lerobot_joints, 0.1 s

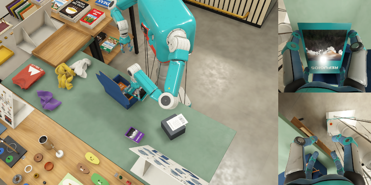R joints 38 42 -62 137 53 -101 -40, 255 -154 136, 3 6 -100, -65 76 3, 53, tips 0 -33 123, 34 0 123, 0 33 123, -33 0 123. L joints 30 50 -51 130 54 -99 -28, 298 229 113, 1 1 -100, 16 99 1, 126, tips 0 76 121, 76 0 121, 0 -76 120, -75 0 121. Torso joints 544. Base. Camera 493 1189 1501, -12 -56 -82, -94 32 -8
{"right_j1.pos": 38.3, "right_j2.pos": 41.9, "right_j3.pos": -62.0, "right_j4.pos": 137.2, "right_j5.pos": 53.3, "right_j6.pos": -101.1, "right_j7.pos": -40.5, "right_grip.pos": 42, "right_thumb_x.pos": 0.0, "right_thumb_y.pos": -33.2, "right_thumb_z.pos": 123.0, "right_index_x.pos": 33.5, "right_index_y.pos": 0.0, "right_index_z.pos": 123.0, "right_middle_x.pos": 0.0, "right_middle_y.pos": 33.4, "right_middle_z.pos": 123.0, "right_ring_x.pos": -33.5, "right_ring_y.pos": 0.0, "right_ring_z.pos": 123.2, "left_j1.pos": 29.8, "left_j2.pos": 50.0, "left_j3.pos": -51.2, "left_j4.pos": 129.9, "left_j5.pos": 54.1, "left_j6.pos": -99.1, "left_j7.pos": -27.7, "left_grip.pos": 100, "left_thumb_x.pos": 0.0, "left_thumb_y.pos": 76.2, "left_thumb_z.pos": 120.6, "left_index_x.pos": 75.8, "left_index_y.pos": 0.0, "left_index_z.pos": 120.6, "left_middle_x.pos": 0.0, "left_middle_y.pos": -76.2, "left_middle_z.pos": 120.3, "left_ring_x.pos": -75.5, "left_ring_y.pos": 0.0, "left_ring_z.pos": 121.0, "t1.pos": 543.8, "forward.pos": 0.0, "left.pos": 0.0, "turn_left.pos": 0.0}

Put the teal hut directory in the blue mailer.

{"right_j1.pos": 38.3, "right_j2.pos": 41.9, "right_j3.pos": -62.0, "right_j4.pos": 137.2, "right_j5.pos": 53.3, "right_j6.pos": -101.0, "right_j7.pos": -40.5, "right_grip.pos": 42, "right_thumb_x.pos": 0.0, "right_thumb_y.pos": -33.1, "right_thumb_z.pos": 123.0, "right_index_x.pos": 34.3, "right_index_y.pos": 0.0, "right_index_z.pos": 122.9, "right_middle_x.pos": 0.0, "right_middle_y.pos": 33.4, "right_middle_z.pos": 122.9, "right_ring_x.pos": -33.4, "right_ring_y.pos": 0.0, "right_ring_z.pos": 123.2, "left_j1.pos": 36.4, "left_j2.pos": 42.0, "left_j3.pos": -54.6, "left_j4.pos": 121.8, "left_j5.pos": 54.2, "left_j6.pos": -99.6, "left_j7.pos": -32.6, "left_grip.pos": 98, "left_thumb_x.pos": -1.0, "left_thumb_y.pos": 52.9, "left_thumb_z.pos": 126.5, "left_index_x.pos": 38.4, "left_index_y.pos": 2.0, "left_index_z.pos": 127.6, "left_middle_x.pos": -2.0, "left_middle_y.pos": -38.8, "left_middle_z.pos": 127.3, "left_ring_x.pos": -35.1, "left_ring_y.pos": 2.0, "left_ring_z.pos": 127.0, "t1.pos": 543.9, "forward.pos": 0.0, "left.pos": 0.0, "turn_left.pos": 0.0}
